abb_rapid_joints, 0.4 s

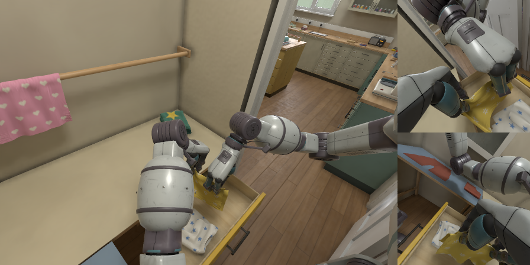R joints 30 36 -43 126 63 -79 -28, 413 -11 932, 0 1 -100, 5 100 1, 0, tips 20 47 153, 29 65 155, 5 63 154. L joints 37 23 -37 108 64 -88 -42, 529 -16 934, 0 0 -100, 5 100 0, 0, tips 22 -44 154, 31 -64 155, 4 -63 155. Torso joints 564. Base. Camera 226 414 1526, 46 -64 -61, -75 -65 12
T_ROB_R: MoveAbsJ [30.4,35.6,-42.6,125.8,62.6,-78.8,-27.7], vmax, fine, tool0;
T_ROB_R: g_MoveTo 0.0;
T_ROB_R: Set_thumb [19.5,46.9,153.0];
T_ROB_R: Set_index [29.3,64.6,154.6];
T_ROB_R: Set_middle [4.9,62.7,153.6];
T_ROB_L: MoveAbsJ [36.8,22.5,-36.8,107.6,64.3,-88.4,-42.1], vmax, fine, tool0;
T_ROB_L: g_MoveTo 0.0;
T_ROB_L: Set_thumb [22.1,-44.3,154.1];
T_ROB_L: Set_index [30.6,-63.6,155.2];
T_ROB_L: Set_middle [4.4,-62.6,154.5];
Set_torso [563.6];
Set_base [0.0,0.0,0.0];

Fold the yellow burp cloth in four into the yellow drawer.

T_ROB_R: MoveAbsJ [26.7,36.7,-44.0,126.1,59.8,-75.7,-28.9], vmax, fine, tool0;
T_ROB_R: Set_thumb [26.4,85.4,134.6];
T_ROB_R: Set_index [28.7,39.0,141.8];
T_ROB_R: Set_middle [6.6,51.6,147.4];
T_ROB_L: MoveAbsJ [33.5,23.5,-37.7,108.7,62.6,-85.8,-42.9], vmax, fine, tool0;
T_ROB_L: Set_thumb [27.0,-87.5,134.2];
T_ROB_L: Set_index [27.8,-35.6,141.0];
T_ROB_L: Set_middle [6.9,-49.3,147.2];
Set_base [0.0,0.2,0.0];
